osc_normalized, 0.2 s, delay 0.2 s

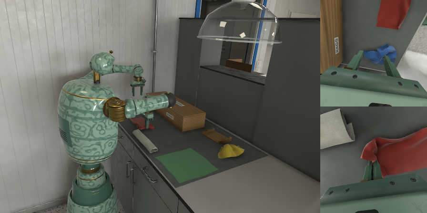R 433 -45 923, 1 2 -100, 22 97 3, 2. L 553 236 1082, 1 0 -100, -98 22 -1, 60. Base. Camera -532 -1219 1644, 64 69 -34, 74 -67 5

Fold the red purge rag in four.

[0.006, -0.053, 0.162, -0.010, 0.000, 0.003, 1.00, 0.000, 0.000, 0.000, 0.000, 0.000, 0.000, -0.09, 0.000, 0.000, 0.000]
